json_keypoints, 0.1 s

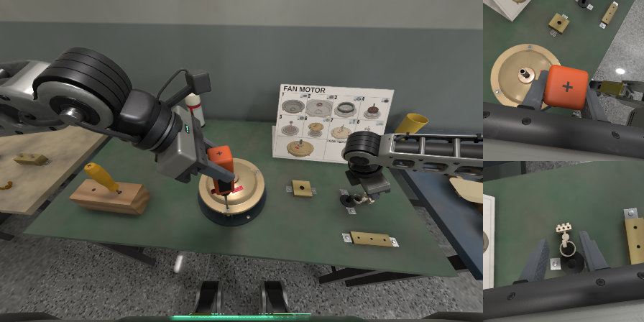R 376 -387 79, 1 -58 -81, -100 -1 -1, 44. L 319 33 254, 16 -59 -79, -96 -27 0, 42. Base. Head 0 49. Camera 118 0 496, 66 0 -75, 0 -100 0
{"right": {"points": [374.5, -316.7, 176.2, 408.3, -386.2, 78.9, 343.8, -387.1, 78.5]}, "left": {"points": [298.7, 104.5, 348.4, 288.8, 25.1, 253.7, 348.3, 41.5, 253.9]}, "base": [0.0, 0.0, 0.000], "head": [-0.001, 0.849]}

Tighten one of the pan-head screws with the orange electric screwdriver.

{"right": {"points": [374.4, -316.7, 176.2, 408.2, -386.2, 78.9, 343.8, -387.1, 78.5]}, "left": {"points": [297.8, 104.5, 340.2, 293.6, 26.5, 245.5, 343.3, 40.2, 246.1]}, "head": [-0.001, 0.846]}
